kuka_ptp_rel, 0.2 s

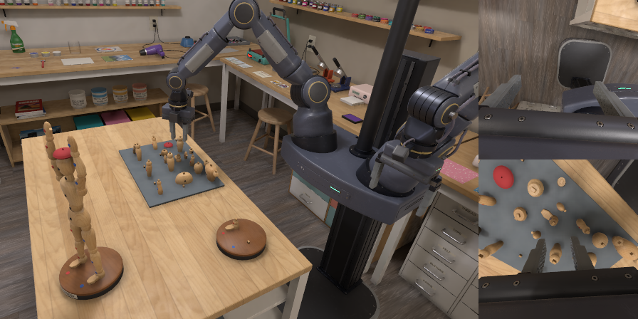R joints 21 36 -23 91 -2 43 -76, 414 -493 123, 0 1 -100, -62 78 0, 37. L joints 1 -14 0 137 -23 59 13, 240 254 266, 0 0 -100, 0 -100 0, 110. Torso joints 591. Base. Camera 923 499 707, -54 -66 -52, -80 60 7

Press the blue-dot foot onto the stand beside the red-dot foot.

R: PTP_REL {A1 1.46, A2 1.55, A3 0.36, A4 -1.47, A5 0.11, A6 -0.10, A7 -1.39}
